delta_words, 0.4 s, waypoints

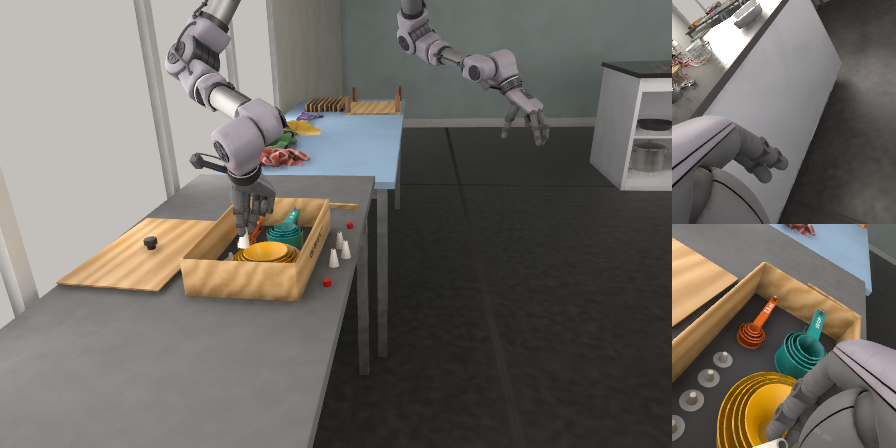R -206 416 995, -15 99 -8, 20 11 97, 6, tips 15 35 125, 21 57 126, 5 55 125, -12 42 59, -27 39 54. L 521 362 1470, -1 100 0, -65 0 76, 96, tips 15 10 123, 26 -104 125, 5 -104 125, -11 -40 66, -27 -38 59. Base. Camera 573, -1 38 92, 100 4 0

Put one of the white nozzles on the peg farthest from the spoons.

R left 62 down 10 away 24 tipnear 2 ccw 21 tipleft 3 close 6t501505499i500496499m500498499r500500500l500500500 Lt500500500i500500500m500501500r500500500l500500500 B500500500
